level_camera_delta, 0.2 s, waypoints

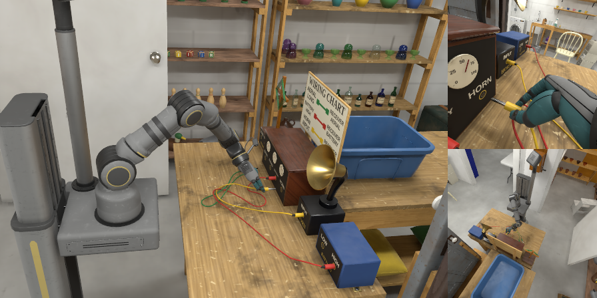R 183 793 1166, 54 83 9, 16 0 -99, 3, tips 14 28 104, 13 49 106, 5 37 53. Base. Camera 847, 3 48 88, 100 -6 0

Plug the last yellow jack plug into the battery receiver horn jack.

R509503500500500500497t502514496i502486496 B500500500
